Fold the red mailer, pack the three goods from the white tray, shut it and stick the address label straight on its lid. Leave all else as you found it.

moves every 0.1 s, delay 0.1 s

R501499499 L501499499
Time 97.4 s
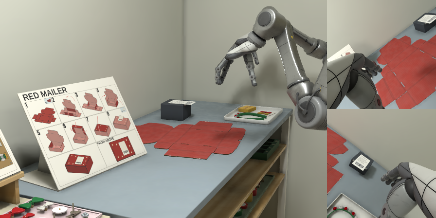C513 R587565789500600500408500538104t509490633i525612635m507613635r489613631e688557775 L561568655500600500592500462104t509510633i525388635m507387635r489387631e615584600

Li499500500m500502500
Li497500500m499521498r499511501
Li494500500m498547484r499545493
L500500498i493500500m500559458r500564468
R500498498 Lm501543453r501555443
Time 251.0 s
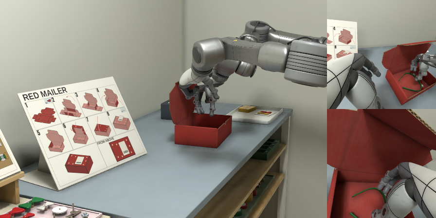C513 R537601695501600499440501580052t513516634i525585636m507584635r489544571e598530754 L529576632542575552585487449058t510500634i516398635m507453580r489457571e584537523

R521492551501490500500t500497500m500504500
R522492552500490499500e540495548
R521493551500491500500e543495545
R522493551500491500500e547496543
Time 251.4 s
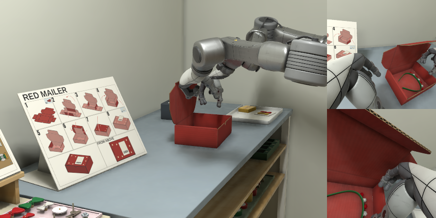C513 R545597716500600500430500571062t512511634i525590635m507590635r489544571e614527774 L529576633542575552585487449058t510500634i516398635m507453580r489457571e584537523

R522494552500491500500e550498540
R522495552500491499500e553499537
R523497552500491499500e555500533
R524500551500492500500
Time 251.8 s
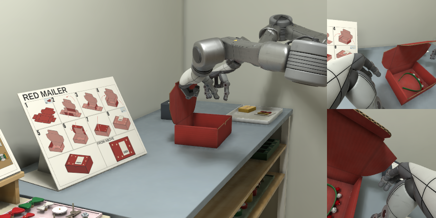C513 R554595737500600500421500561062t512512634i525590635m507590635r489544571e636526789 L529576632542575552585487449058t510500634i516398635m507453580r489457571e584537523

R524502551500493500500
R524503551500493500500
R524503550500493500500
R526504549500495500500
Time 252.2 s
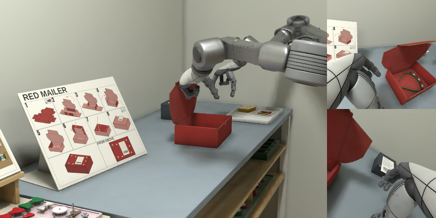C513 R563596758500600500414500552062t512512634i525590635m507590635r489544571e659528798 L529576633542575552585487449058t510500634i516398635m507453580r489457571e584537523

R527505548500497500500e549499507
R528507547e546499504
R529507546e543499501
R531509546500502500500e541499499
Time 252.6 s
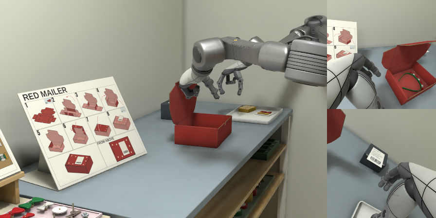C513 R574599778500600500412500548062t512512634i525590635m507590635r489544571e680528800 L529576633542575552585487449058t510500634i516398635m507453580r489457571e584537523

R532509546500504500500
R532509545500504500500
R532509544500504500500
R532509545500503500500
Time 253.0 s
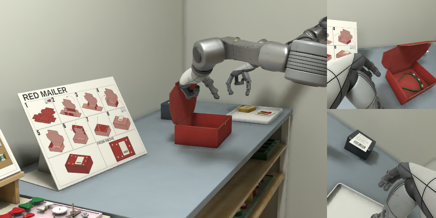C513 R586603797500600500414500552062t512512634i525590635m507590635r489544571e695527799 L529576633542575552585487449058t510500634i516398635m507453580r489457571e584537523

R532509544500503500500
R532509544500503500500
R531509544500504500500
R522506532
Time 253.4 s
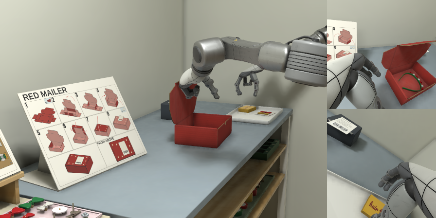C513 R601607818500600499417501556062t512512634i525590635m507590635r489544571e706526796 L529576633542575552585487449058t510500634i516398635m507453580r489457571e584537523

R511502514
hold
hold
hold
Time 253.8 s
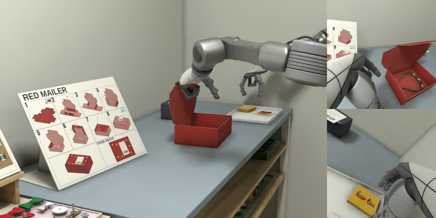C513 R603608822500600499418501557062t512512634i525590635m507590635r489544571e707526796 L529576633542575551585487449058t510500634i516398635m507453580r489457571e584537523

hold
hold
R499499499
hold
hold
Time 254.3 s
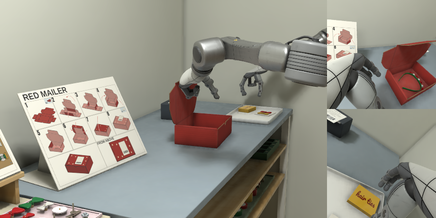C513 R603608822500600499418501557062t512512634i525590635m507590635r489544571e707526796 L529576633542575551585487449058t510500634i516398635m507453580r489457571e584537523

hold
R501500498501489501500t500498500i500502500m500502500
R500501497500478500500t499495500i500505500m500505500
R500502497500473500500t499492500i500509500m500509500
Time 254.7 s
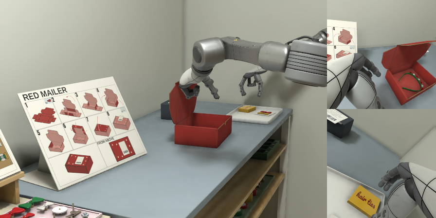C513 R603609822500600500413500548064t512511634i525591635m507591635r489544571e708526795 L529576633542575551585487449058t510500634i516398635m507453580r489457571e584537523

R499502496500472500500t498490500i500511500m500511500
R500502496500472500500t498489500i500511500m500511500
R500501496500472500500t499491500i500508500m500508500
R499502496500469500500
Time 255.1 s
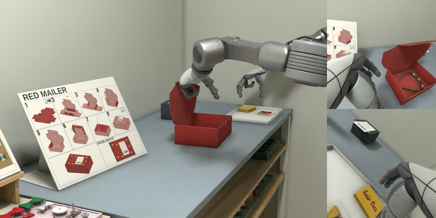C513 R603610820500600500400500506091t510497634i525605635m507605635r489544571e706526796 L529576633542575551585487449058t510500634i516398635m507453580r489457571e584537523

R499503495500466500500
R499503495499465500500
R499503495499466500500e470504508
R499504495499469499500e469503507
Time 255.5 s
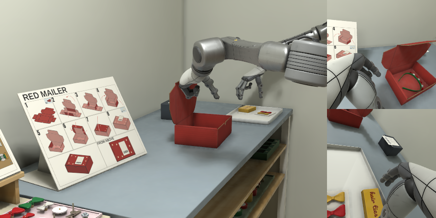C513 R602612819499600500406499465095t510495634i525607635m507606635r489544571e697527799 L529576633542575551585487449058t510500634i516398635m507453580r489457571e584537523

R499505496500473499500
R500507497500478499500
R501509498500482499500
R501512499500482499500
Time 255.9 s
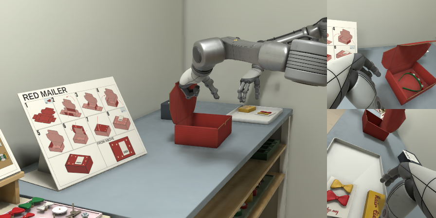C513 R601614818499600500425500434095t510495634i525607635m507606635r489544571e688529801 L529576633542575551585487449058t510500634i516398635m507453580r489457571e584537523

R501515499500482500500
R501512499500487500500
hold
hold
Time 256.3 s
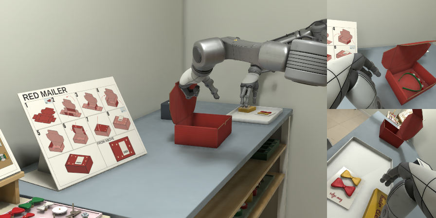C513 R601620817499600500441499420095t510495634i525607635m507606635r489544571e682532802 L529576633542575551585487449058t510500634i516398635m507453580r489457571e584537523

hold
hold
R500501500500503500500
R500503500500506500500
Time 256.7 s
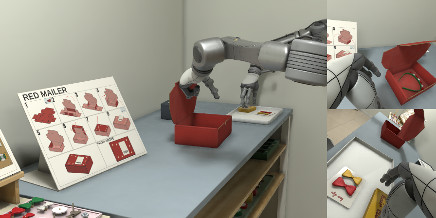C513 R601620817500600500440500420095t510495634i525607635m507606635r489544571e682532802 L529576633542575551585487449058t510500634i516398635m507453580r489457571e584537523

R501505499500507500500
R501505499500505500500
R501505499
R501505499
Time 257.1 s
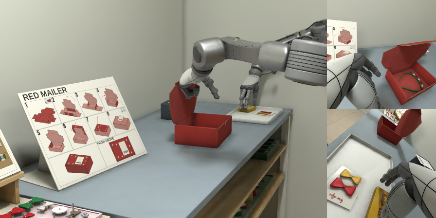C513 R601622818500600500434500425095t510495634i525607635m507606635r489544571e683533802 L529576633542575551585487449058t510500634i516398635m507453580r489457571e584537523

R501505499
R501504499
R501504500
R500505499
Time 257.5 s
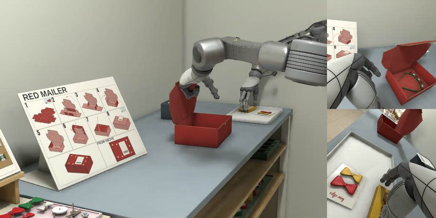C513 R602624818500600500434500425095t510495634i525607635m507606635r489544571e682534802 L529576633542575551585487449058t510500634i516398635m507453580r489457571e584537523

R500503499
hold
hold
R501499499i500499500m500499500
Rt501503500i500495500m500496500
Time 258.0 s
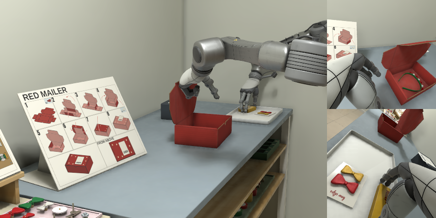C513 R601626818500600500434500425095t510495634i525606635m507606635r489544571e682534802 L529576633542575551585487449058t510500634i516398635m507453580r489457571e584537523

Ri500495500m500495500
Rt501503500i500495500m500495500
Rt501503500i500495500m500495500
Rt501503500i500495500m500495500
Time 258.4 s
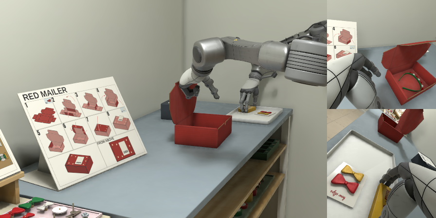C513 R601626818500600500434500425085t510499634i525600635m507600635r489544571e682534802 L529576633542575551585487449058t510500634i516398635m507453580r489457571e584537523

Rt501503500i500495500m500495500
Rt500499500i500495500m500501500
Rt500504501i500498501m500499500
Rt500511501i500497500m500496499r500500498
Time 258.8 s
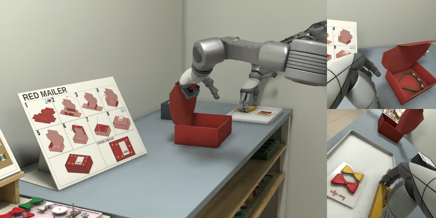C513 R601626818500600500434500425083t510498634i525596635m507599635r489544571e682534802 L529576633542575551585487449058t510500634i516398635m507453580r489457571e584537523

Rt501518501i500495500m500493499r500500497
R500493499t500516501i500493500r500500497
R500487499t500514501i499492501m499492500r500500497
R501479499t500514500i499492500r500500497
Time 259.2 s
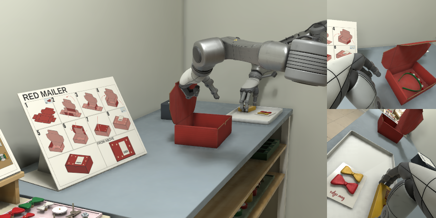C513 R601624818500600500434500425079t511502634i526597635m507598635r489544568e682533802 L529576633542575551585487449058t510500634i516398635m507453580r489457571e584537523

R502474499t500514500r500500497e505490497
R501469500t500514500r500501497
R500467499t500515500r500501497
R501476499t500515501r500501497
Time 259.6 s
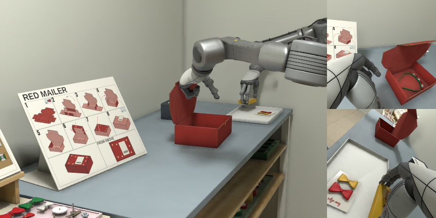C513 R601612818500600500434500425079t510501634i525596635m507597635r489545564e686529801 L529576633542575551585487449058t510500634i516398635m507453580r489457571e584537523

R501489499t500515501r500501497
Rt500515501
Rt500515501r500501498
R500499498t500515500m500493499r500501499
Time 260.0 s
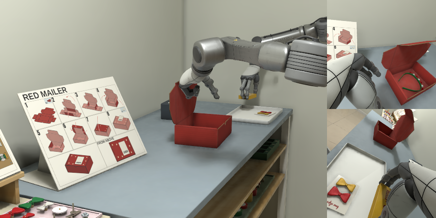C513 R601610818500600500434500425079t510501634i525596635m507597635r489546561e687529800 L529576633542575551585487449058t510500634i516398635m507453580r489457571e584537523

R491494484t500515500
R480488467t500515500
R473484455t499515501
R471484452t499515501
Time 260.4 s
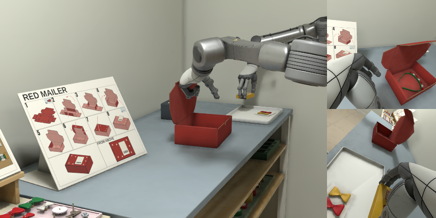C513 R595606807500600500434500425079t510501634i525596635m507597635r489546560e686528800 L529576633542575551585487449058t510500634i516398635m507453580r489457571e584537523

R472485453500501500500t499515501e486493499
R472484453t499515501m500494500e483492499
R472484453t499515501e480494499
R472485453t499515501e477496499
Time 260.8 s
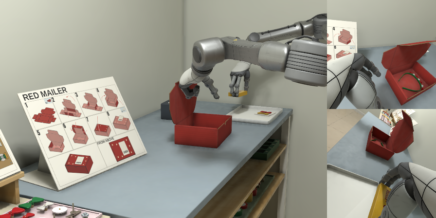C513 R581600785501600500433501426079t510501634i525596635m507598635r489546560e680525800 L529576633542575551585487449058t510500634i516398635m507453580r489457571e584537523

R472485454t499515500e475495498
R473486453t499515500e474494497
R475489452t499515500e472494496
R477491451t499515501e469493494
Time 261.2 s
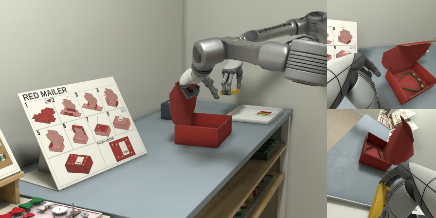C513 R570595765501600500433501426079t510501634i525596635m507598635r489546560e669522798 L529576633542575551585487449058t510500634i516398635m507453580r489457571e584537523

R479495450t499514501
R481498448t499514501
R482500447t499515500
R482501447t499515500e464492488
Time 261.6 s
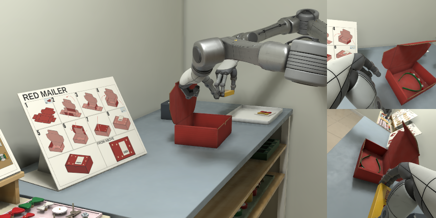C513 R562594744501600500433501426079t510501634i525596635m507598635r489546560e657520795 L529576633542575551585487449058t510500634i516398635m507453580r489457571e584537523

R483502447t499515500e462491485
R483502447t498514500e462491483
R483502449t498514501e461494481
R484503451t498515501e462495480
